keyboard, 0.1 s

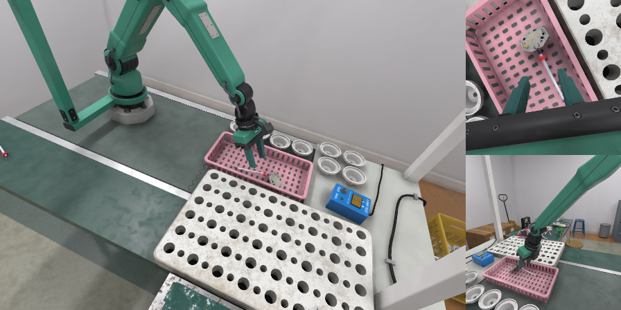R 143 542 536, 36 91 -21, -61 6 -79, 45. Camera 599, 8 70 71, 99 -12 0

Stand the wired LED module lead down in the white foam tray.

-
